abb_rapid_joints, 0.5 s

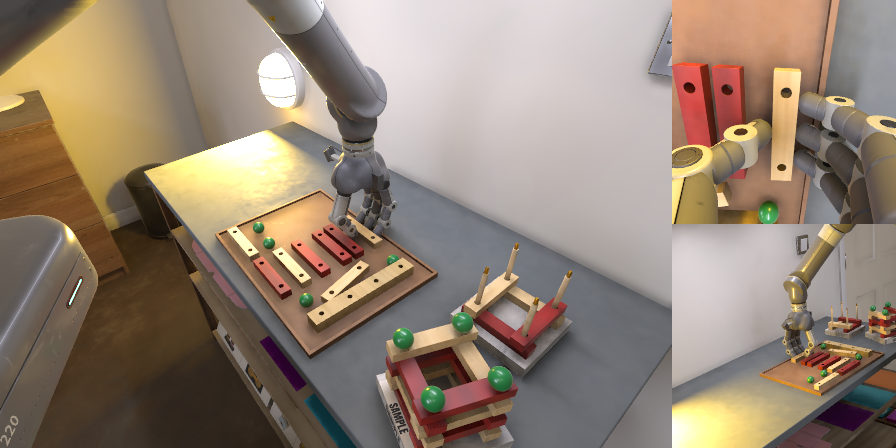R joints -48 61 -5 79 -5 46 3, 520 446 30, 0 0 -100, 91 41 0, 22, tips 0 -24 176, 30 21 178, 0 21 178, -30 21 178. Torso joints 848. Base. Camera 366 -195 531, 12 79 -60, 98 -20 -6
MoveAbsJ [-47.8,61.5,-5.4,79.0,-4.8,46.3,3.1], vmax, fine, tool0;
g_MoveTo 21.6;
Set_thumb [0.0,-23.6,175.9];
Set_index [30.3,21.2,178.3];
Set_middle [0.0,21.3,177.8];
Set_ring [-30.3,21.2,178.0];
Set_torso [847.8];
Set_base [0.0,0.0,0.0];

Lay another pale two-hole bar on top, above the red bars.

MoveAbsJ [-47.8,61.5,-5.5,78.9,-4.8,46.4,3.1], vmax, fine, tool0;
g_MoveTo 2.6;
Set_thumb [0.0,-10.5,171.6];
Set_index [30.3,13.4,176.0];
Set_middle [0.0,15.1,176.1];
Set_ring [-30.3,14.6,176.6];
